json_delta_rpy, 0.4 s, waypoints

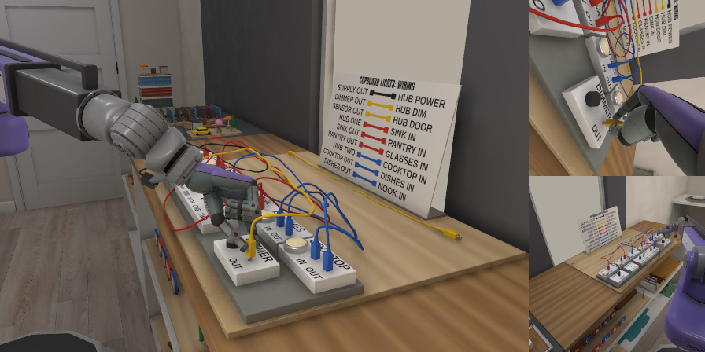R 386 -731 921, 3 -56 -83, 100 0 4, 0, tips 14 42 122, 16 63 122, 7 33 70, -8 29 64, -17 30 57. Base. Camera 98 -1245 1212, 51 81 -30, 84 -54 -1

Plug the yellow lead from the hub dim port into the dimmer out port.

{"arm": {"position": {"x": -1.5, "y": -1.2, "z": -0.6}, "rotation": {"roll": 10.1, "pitch": 2.2, "yaw": 0.3}, "thumb": {"thumb_x": 4.3, "thumb_y": 19.6, "thumb_z": -8.8}, "index": {"index_x": 3.1, "index_y": -19.4, "index_z": -5.6}, "middle": {"middle_x": 0.0, "middle_y": -0.3, "middle_z": -0.2}, "ring": {"ring_x": -0.3, "ring_y": 0.1, "ring_z": -1.4}, "little": {"little_x": 0.6, "little_y": 0.6, "little_z": 0.7}}, "base": {"forward": 0.1, "left": 0.1, "turn_left": 0.0}}
